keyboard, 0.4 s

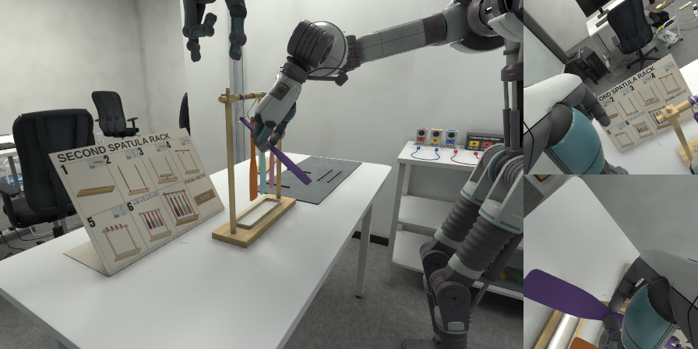R 14 160 737, -18 88 45, -63 25 -74, 0, tips 25 42 134, 27 70 135, 9 56 79. L -89 -51 617, 0 100 0, 89 0 -46, 46, tips 21 -13 153, 22 -103 155, 8 -54 93. Base. Camera 420, 0 30 95, 100 1 0

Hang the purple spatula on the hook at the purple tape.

R> a11 f14 w7 i5 e1 j8 x1 thumb -1 1 -1
